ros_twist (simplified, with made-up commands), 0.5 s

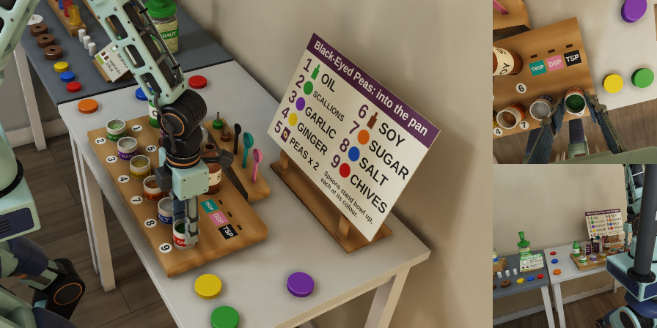R 357 -201 78, 0 0 -100, 0 -100 0, 45. Base. Camera 21 -940 951, 41 64 -65, 86 -50 5

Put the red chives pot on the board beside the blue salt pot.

twist: {linear: {x: 0.001, y: 0.000, z: -0.017}, angular: {x: 0.00, y: 0.00, z: 0.00}}
gripper: {position: 0.060}
cmd_vel: {linear: {x: 0.000, y: 0.000}, angular: {z: 0.000}}
